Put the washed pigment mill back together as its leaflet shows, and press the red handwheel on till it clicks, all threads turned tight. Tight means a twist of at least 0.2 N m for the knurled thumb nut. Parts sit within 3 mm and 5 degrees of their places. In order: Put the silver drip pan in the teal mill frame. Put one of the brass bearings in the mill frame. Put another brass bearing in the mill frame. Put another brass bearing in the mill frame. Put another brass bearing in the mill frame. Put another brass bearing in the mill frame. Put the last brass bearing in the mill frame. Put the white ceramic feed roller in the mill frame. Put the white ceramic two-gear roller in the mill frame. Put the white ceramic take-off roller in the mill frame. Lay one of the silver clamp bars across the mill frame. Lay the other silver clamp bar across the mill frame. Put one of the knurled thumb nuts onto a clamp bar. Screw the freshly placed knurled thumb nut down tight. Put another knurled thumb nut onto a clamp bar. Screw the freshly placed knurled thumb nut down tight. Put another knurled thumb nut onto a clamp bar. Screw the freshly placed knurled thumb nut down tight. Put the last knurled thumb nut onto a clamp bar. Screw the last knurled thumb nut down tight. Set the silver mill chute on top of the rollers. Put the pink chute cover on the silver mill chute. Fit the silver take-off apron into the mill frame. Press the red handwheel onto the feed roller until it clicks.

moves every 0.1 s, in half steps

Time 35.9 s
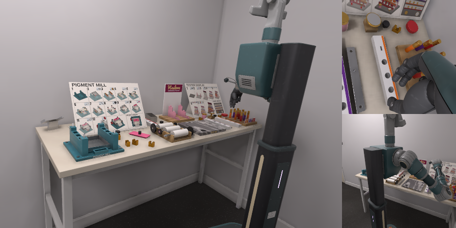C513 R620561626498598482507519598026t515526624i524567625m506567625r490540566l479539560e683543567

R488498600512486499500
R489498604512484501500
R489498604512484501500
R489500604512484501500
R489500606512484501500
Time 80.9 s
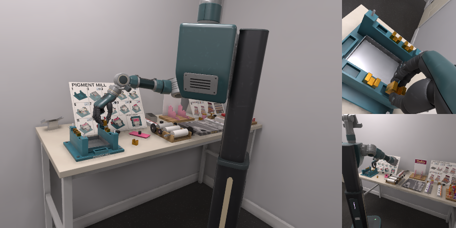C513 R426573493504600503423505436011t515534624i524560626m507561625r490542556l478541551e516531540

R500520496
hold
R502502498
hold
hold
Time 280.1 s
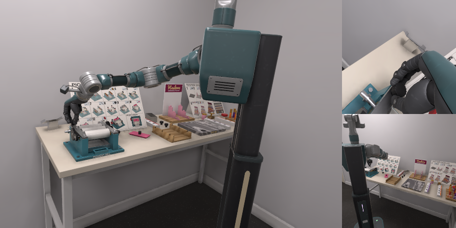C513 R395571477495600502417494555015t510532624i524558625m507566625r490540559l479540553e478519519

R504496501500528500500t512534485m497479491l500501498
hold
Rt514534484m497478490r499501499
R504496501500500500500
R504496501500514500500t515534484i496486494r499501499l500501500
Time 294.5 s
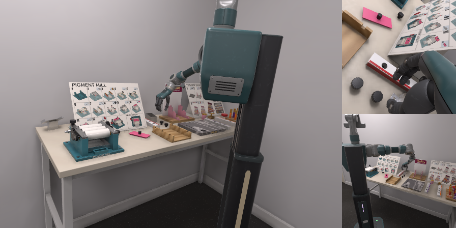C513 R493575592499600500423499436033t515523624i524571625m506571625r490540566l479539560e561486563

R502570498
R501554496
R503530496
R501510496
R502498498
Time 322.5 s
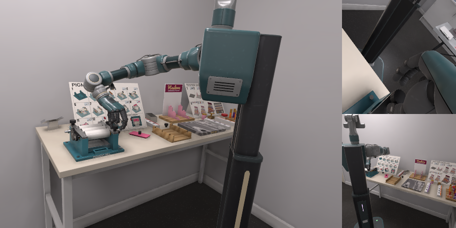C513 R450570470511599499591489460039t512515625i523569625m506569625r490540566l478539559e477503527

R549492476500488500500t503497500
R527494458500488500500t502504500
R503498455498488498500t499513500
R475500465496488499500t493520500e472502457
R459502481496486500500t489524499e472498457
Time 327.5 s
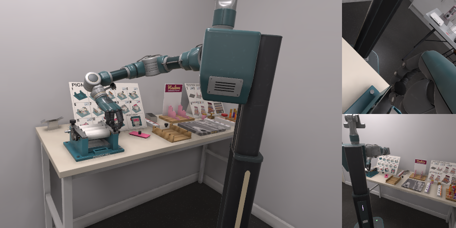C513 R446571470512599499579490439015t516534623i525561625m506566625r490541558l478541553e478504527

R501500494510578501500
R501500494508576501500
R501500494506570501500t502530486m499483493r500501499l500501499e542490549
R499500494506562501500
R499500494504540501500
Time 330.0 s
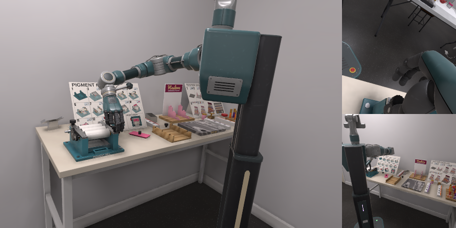C513 R450570466511599499544495410041t516514625i524570626m506569625r490540564l478540559e487502539

R510496454494458499500t499514498e460506455
R487500463494458501500t494517498
R467502490494458501500t491512498
R460508521496458500500t490503499
R477504543496458500500t497497501
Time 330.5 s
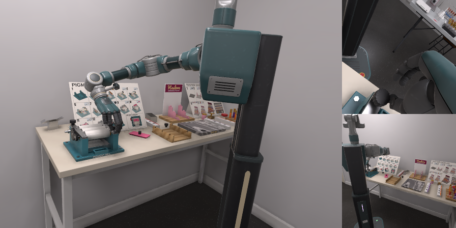C513 R446570462511599499575491435023t514531623i524570626m506569625r491540566l479539560e478504528

R498500549496458500500t499494501
R521496540496458500500e498492500
R541494523496460499500t504497501e503488508
R551494502496460499500t504500500
R550494484496460500500t504505500
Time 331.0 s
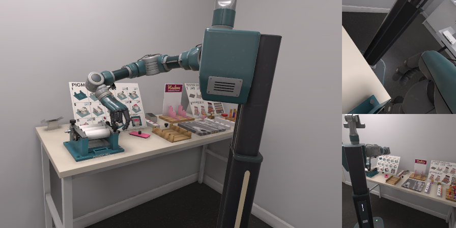C513 R451570470511599499592489463038t516516625i524570626m506569625r491540566l479539560e478503528

R533496470496458500500t501509499
R509496463496458499500t496511499
R478500468494460499500t492508499
R456506483494460501500t490501500
R451508508496458500500t491494501e476498455
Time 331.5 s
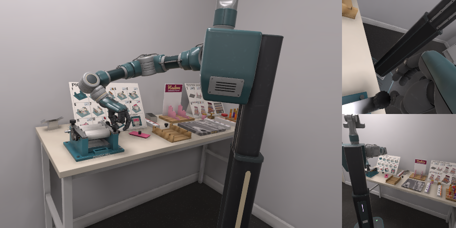C513 R451570465512599499599488503019t514535622i524570626m506569625r491540566l479539560e472504519

R457508528496462500500t495488502e482494468
R471504526498476500500t500489502e492492485
R486502514t502493501
R496500500500498502500t503498500
Rt503501500
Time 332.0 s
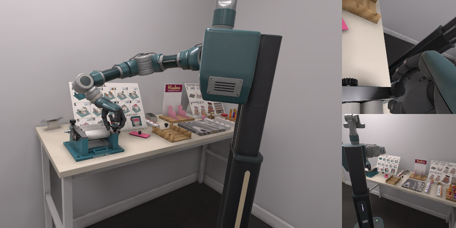C513 R445571470512599499598489517031t513523624i524570626m506569625r491540566l479539560e470503514

hold
R500500498t502503500i500496500m500497500
Rt501505500i500493500m500495500
Rm500499500
Rt500504500i500493499m500500499
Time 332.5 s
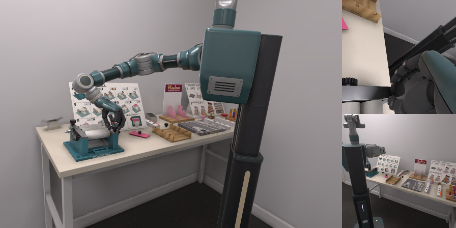C513 R445571470512599499598489517023t515528624i524564626m506569626r491540566l479539560e470503514

Rt500504500i499499499
Rt500504500
Rt500504500
R502498498t500504500i500499500
Rt501511496i499492498m500494498r500500499l500500499
Rt502524490i498486495m499487495r500500497l500500497
R504498498502506500500t504533484i497481493m499482493
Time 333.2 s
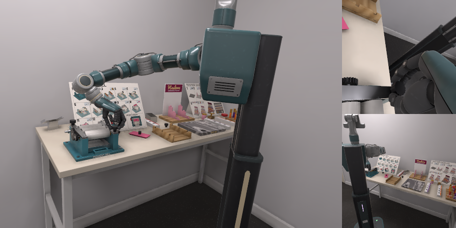C513 R444571470511599499598489517018t515533624i524564625m506568625r491540565l479539559e470503514

R504498498506538499500r500500497l501500497
R506498497508574501500r499500497l501501497e519510536
R505498495510592501500
R505498493510594501500t508532485r500500497l500500498e535502558
R505498489510590499500t512532485i498487495m499482493r500501497l500500498
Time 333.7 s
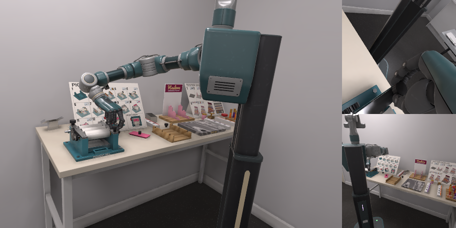C513 R445571471511599500594489467014t508535623i524560624m507569625r490540561l479540555e475504524

R503498490508586501500
R503498490508582501500r500501498l500501498e543498557
R503498490508578501500e543492553
R501498490508572499500t512533484r500501498l500501498e542492547
R499498490506564501500e537492540
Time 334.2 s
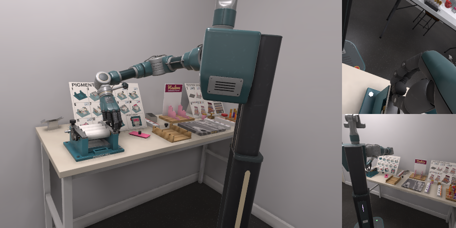C513 R446571470512599500544495411014t510534623i525559624m507568625r490541557l479540552e486503538

R499498488502542502500
R497498490t515533484i496488495r499502499l500501499
hold
Rt517534483m498482492
R495498491500506502500
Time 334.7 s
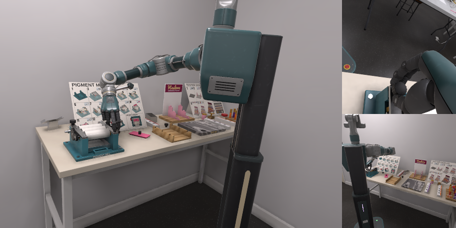C513 R447571470512599499528496404014t508534623i525558624m507568625r490543555l478542551e490502541

R495498489504528501500t518534483
R495498489506548501500
R495498489502538502500t519534482m500483493
R495498491500518502500
hold
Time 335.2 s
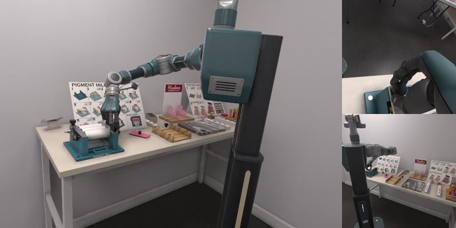C513 R447571470512599499507498400014t511534623i525558624m506568624r490543555l478542551e493501545

Rt512535483i496487495m500481493
R490496497500508502500t492519491m500486495
R495500505504528500500t490512495i498486495e514484514
R499500508506546501500t491512494i499484494m500492497
R499500506504536501500i499483494
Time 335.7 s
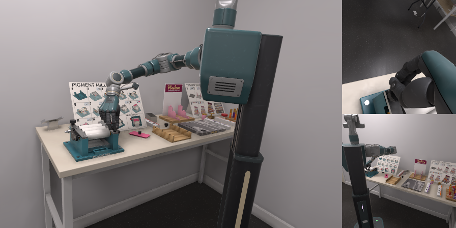C513 R446570467512599499494499400000t529555616i521558624m506557621r490543555l478542551e495499546

R499500506502516502500t491513492m499490496
Rt491514492i499483493
Ri499483493
R499502508t493514493
Rt491504498i500489496m500495498r500499502l500499501
Rt491484505i501501499m501504501r500498506l501499503
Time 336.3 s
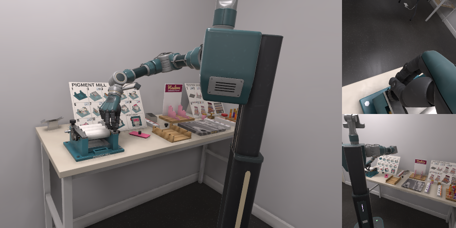C513 R446570467511599498483500401000t529555617i521558625m505557623r490543556l478542551e496498547

Rt488470507i503510500m501511502r500499506l501498507
Rt488467508i502511501m501512503r500498508l501499505
Rt486462509m501509502
Rt483459508i501504500m501503501l500500502
Rt481455507
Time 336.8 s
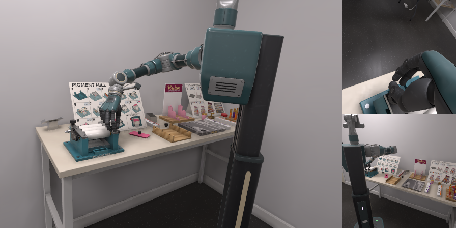C513 R447570466512599498483500401006t526548617i523569626m506570625r490540565l478540557e496498547

Rt478452505r500500501l500500502
Rt476451504
R491508523502498502500t476452503
R489508528500484502500t477453503
R488510530498470502500t476454503l501499501
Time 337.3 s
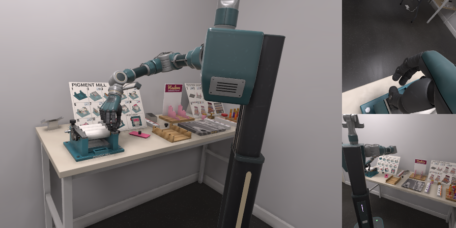C513 R448569465512599498487499401013t522542619i524570625m507569625r490540566l478540559e495499546

R486510530498462502500t476453502
R484510530498460502500t474452502
R482512531498460502500t473451501
R480512531496460502500
R476512531496462502500e477504479
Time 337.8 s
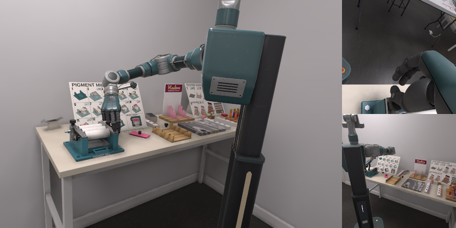C513 R449569465513599498522495403010t519545620i524570625m507569625r490540566l479539560e490502542

R473512530499462504500
R473512528499462504500t475448500
R473512526497462504500
R471510524497462504500
R470510522497462504500
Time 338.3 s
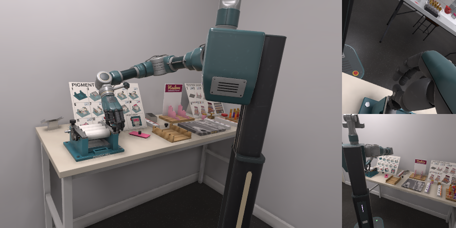C513 R450569467513599498555491417006t517548618i524570625m507569625r490540566l479539560e484504536

R468510520497462504500
R468510518497462504500t477445502e474498469
R468510516497462504500e474494469
R467510514499464504500t490464508i500498501m500497500
R469508512499478504500t497477508i500496500m500495500
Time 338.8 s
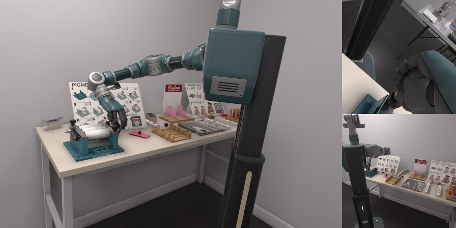C513 R449570468513599498580488441002t515552616i524569625m507569626r490540566l479539560e478504528

R471508510t500480508i500495500m500494500
Rt498481509i500494500m500494500
Rt497479510i500495500m500494500
Rt496479511i499493500m500494500
Rt496480510i499492499m500494499
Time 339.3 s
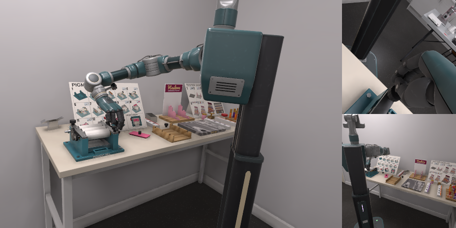C513 R447570468513599498582489445000t519560614i525566626m507560626r490540566l479539560e478504527

Rt496481510i499491499m500494500
Rt496482509i499489498m500499499
Rt496483509i499488498
Ri499487498
Ri498486498
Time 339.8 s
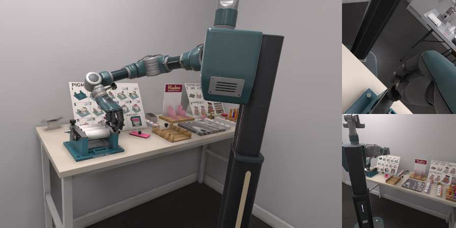C513 R447570469512599498582489444000t519561616i527564628m507559626r490540566l479539560e478504527

Rt496481507i497489497
Rt497493503i495484494m499492496r500500498l500501499
Rt499504497i494478491m499486493r500500497l500500497
Rt501512492i493474489m498482491l501500497
R489502505502504502500r500500497l501500497
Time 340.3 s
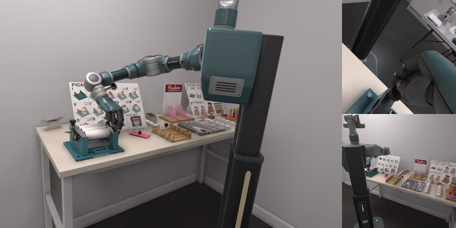C513 R447570469513599498582489445000t517562615i525561627m505558625r490540564l479539557e478504528

R490502503504524501500t502511493r500500497l501501497
R492502503508548503500
R493502505508564503500m504488493r500500497l500500498e536490548
R495502507508570501500l500500498
R497502506508570501500r500501497l500500498
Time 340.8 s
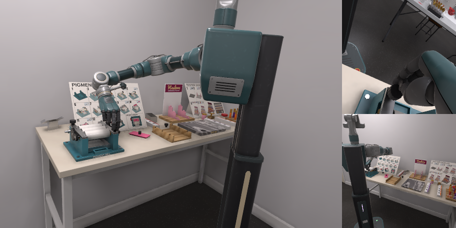C513 R446570468512599498550493414000t512563614i519561626m502554624r490540560l479540553e484503535

R497502506508564501500l500501498
R499500506506542501500r500501498
Rm503487493r500501498l500501499
Rl500501499
Rr500501499
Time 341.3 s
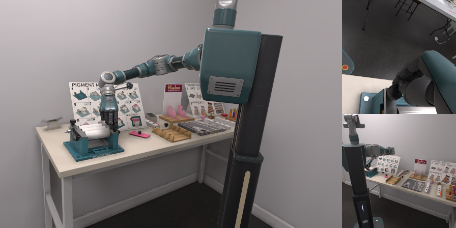C513 R446570468512599498528495404000t512563615i519561626m502555624r490541557l478541552e489503541

Rt506509494
R501502508t505499500i502483494m503492495r500500501l500500501
Rt503478507i503496497m503504499r500499504l501498505
Rt502466510i502507499m503513501r500499508l500499505
Rt500461511i500509500m502515502l500499504
Rt500453512m501513503
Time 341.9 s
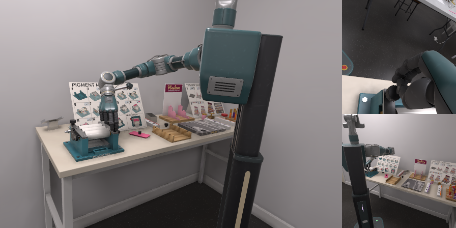C513 R446570467511599498528495404000t515557614i523567625m505566625r490540564l478540556e489503541

Rt501447511r500500502l500500502
Rt502444509m501501500r500500502
Rt504444508
Rt505444507l501500501
Rt505444507l501499502
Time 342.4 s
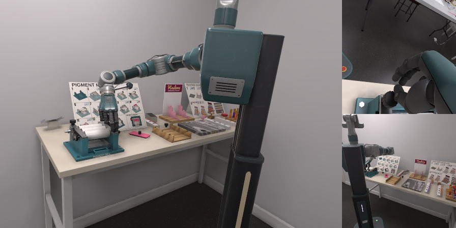C513 R446569464511599498528495404006t516548617i523569626m507569625r490541566l478540558e489503540

Rt503445506l500499501
Rt505444506l500499501
Rt506444506
Rt507443506
Rt505443506
Rt506442505
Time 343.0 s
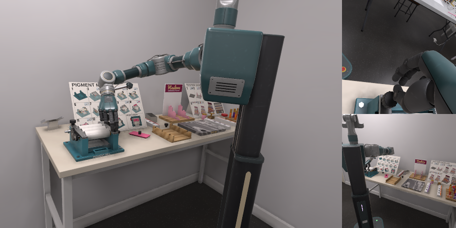C513 R446569464511599497528494404006t516548618i523569626m507569625r490540566l478539560e489503541

Rt506441505
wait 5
Rt505441505
hold
Rt505441504
hold
Rt506441504
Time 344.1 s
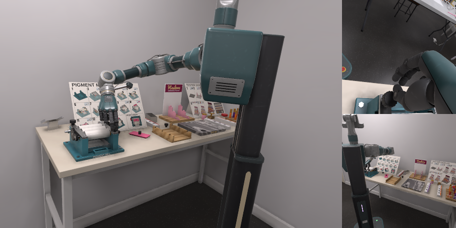C513 R446569464511599497528494404005t516549619i523569626m507569625r490540566l478539560e489503541

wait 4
Rt506440504
Rt507440504
hold
Rt508440504
hold
hold
hold
Rt508440504
hold
hold
Rt509440504
hold
hold
hold
Rt510440504
hold
Rt511440503
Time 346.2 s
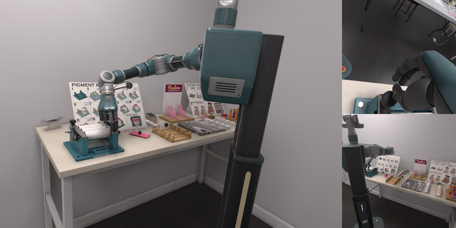C513 R446569464511599497528494404005t517548619i523569626m507569625r490540566l478539560e489503541

hold
R500512534504498500500t511440503
R500512536502486500500t511440503
R502512536500472500500
R500512536500464500500t510440504e479498480
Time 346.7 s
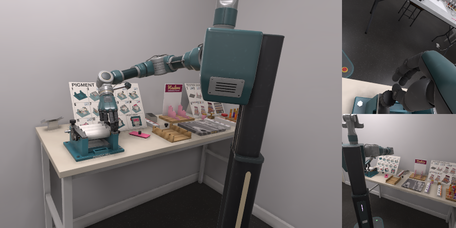C513 R446569464511599497537493407005t518548619i523569626m507569625r490540566l478539560e487503539

R499512538500460500500
R497512539500460500500t509440504
R495512537500462500500
R493512537500462502500t511440504
R490512535500462502500t513440504
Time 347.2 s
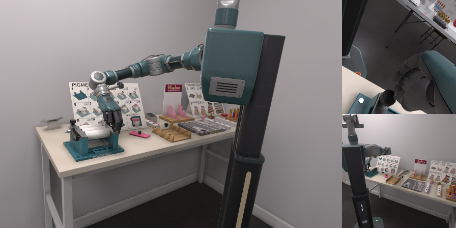C513 R447569465512599497567489426005t514549619i523569626m507569625r490540566l478539560e481504532

R488512536500462502500t514440504
R486512536500466502500t507466508i500496500m500497500
R486512536502478502500t503482507i500494500m500495500
Rt502485507i500494500m500495500
Rt504485507i500493499m500495500
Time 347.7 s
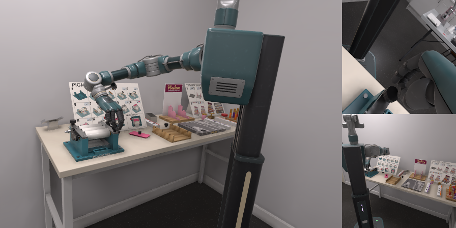C513 R447570467512599498582489445000t509556616i524563626m507565626r490540566l478539560e478505528

Rt506484509i500494500m500494500
Rt507483509i500494500
Rt507484509i500499500m499492499
Ri500500499m499491498
Rt507484508m499490498
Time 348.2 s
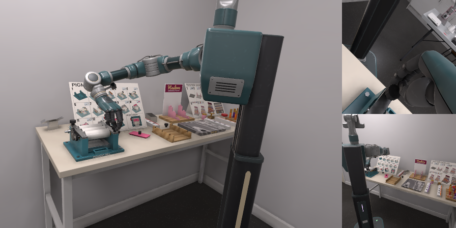C513 R446570468512599498582489444000t508559616i524560626m506564628r490540566l478539560e478505527

Rm500489498
hold
Rm500488497
Rt507488506i499497499m499489495
Rt508500501i498490497m498483492r500500497l500501498
Rt509511494i497484494m498477487l501500497
Rt510514491i497483493m498475486l501501497
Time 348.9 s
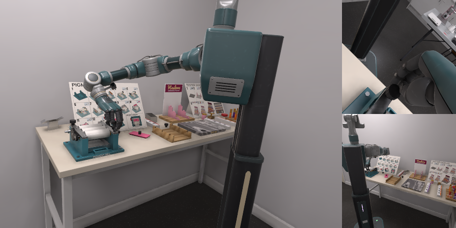C513 R446570468512599498582489444000t508561616i523559625m501562628r490540564l479539557e478505527

R496504515502504502500r500500497l501501497
R498504512504524501500e512492519
R498504512508546501500r500500497l500500498e525488535
R497504510508562501500t507510494r500500497l500500498
R497502508510570501500l500500498
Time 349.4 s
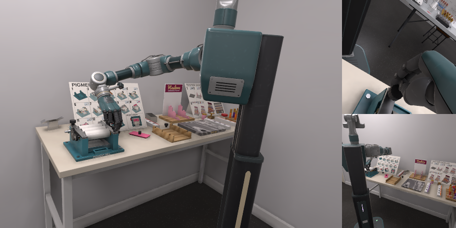C513 R446570468512599499564491424000t512563614i523557625m507563628r491540560l479540554e482504533

R497502506510570501500r500501497l500501498
R497502504508562501500l500501498e542490543
R495502505504540501500
R495502505502518502500r499501498l500501499
hold
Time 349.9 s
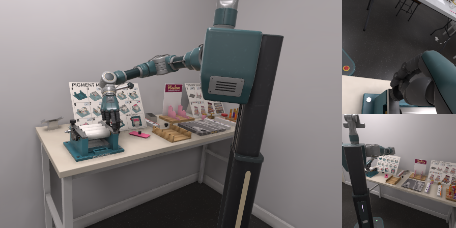C513 R447570469512599499528495404000t513564614i523555624m507563628r490542557l478542551e489502541

R493502505r499501499
hold
Rt504498501i498494497m498482490r500500501l501499501
Rt503477508i500505500m499495495r500499506l500499503
Rt501463510i501513502m499505497l501498504
Rt501461511i501514502m499506498r500499504l501498507
Rt501453512r500500502
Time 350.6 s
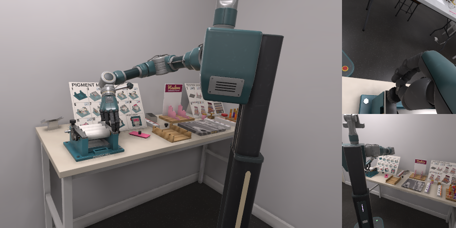C513 R446570467512599498528495404000t517556614i524568626m506568626r490541562l479539557e489502541

Rt500449510i500504500r500500502l500499504
Rt499445509r500500502
Rt499444508r500500502
Rt499443508r500500502
R496508529502498502500
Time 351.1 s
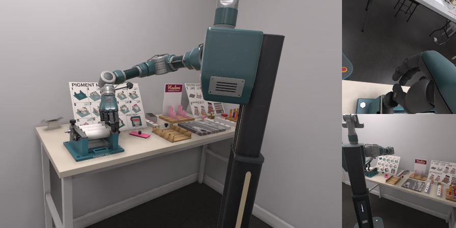C513 R447569465512599498528494404007t518548617i524570625m506570626r490541565l479539560e489502540

R494508531500486502500t499444506
R494510533500472500500t499444506
R492510535498464500500t499443506
R490510535498462502500t498443505e479502478
R488510534498462502500t502442505e477498477
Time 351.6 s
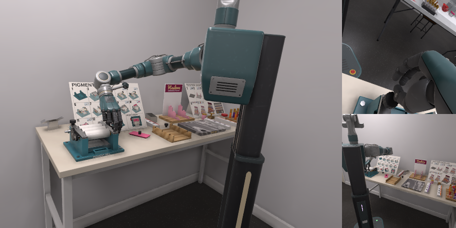C513 R448569465512599497553491416006t515548617i524570625m506570626r490541566l479539560e485504537

R486510534500462502500t504441505
R482512534500462502500t502442505
R482512534498462502500
R480512535498462502500t500442505
R480512533500466502500t501463508i500497500m500496499
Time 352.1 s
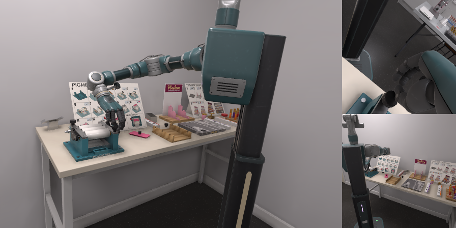C513 R448569466513599497576488437006t513549617i524570625m506570626r490541566l479539560e479505530

R478510531502478502500t502478508i500495500m500494499
Rt503481508
Rt503480509i500495500m500495500
Rt504480510i500495500m500495500
Rt503480511i500495500
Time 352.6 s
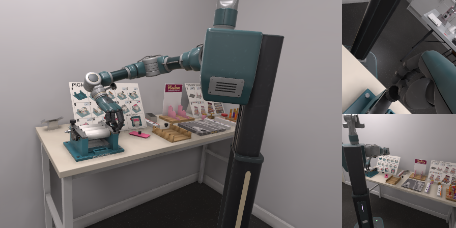C513 R447570468513599499583489445000t512559614i524562625m506565626r490541566l479539560e478505527

Rt503481510i500495500m500493499
Rt503482510i500495500m500492499
Rt503483510i499494500
Rm500490498
Ri499499499m500488497
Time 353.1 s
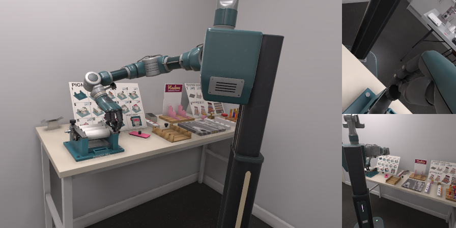C513 R446570468513599499582489445000t512562617i524558627m507565629r490541566l479539560e478505527

hold
Rm499486497
Rt504486506i499493499m499488495
Rt505498500i498487496m498481491r500500498l500501498
Rt506510493i496481492m498475486r500500497l501500497
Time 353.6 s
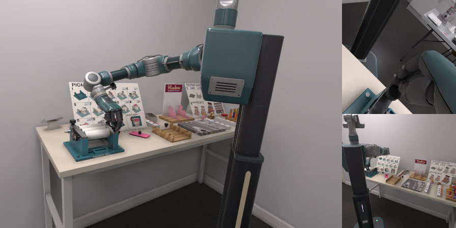C513 R446570468513599499582489445000t512562616i524558626m506564629r490541565l478539559e478505527

R494506515502504502500t507513491i496480491m498474485l501500497
R494504513504524501500r500500497l501501497e515494520
R493504511506546503500r500500497l501501497e525492535
R495502509508562503500t504511493i493485493e536490548
R497500504508570501500r500501497l500500498e543492551
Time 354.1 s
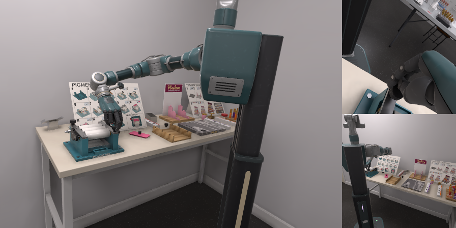C513 R447571469512599499564491424000t515565614i528551624m510564629r490541560l479540555e482504533

R496500502508570501500l500500498
R494500501508564501500r500501497l500500498
R494500501506540501500l500501498
Rr500501498
R490500499500504502500l500501499
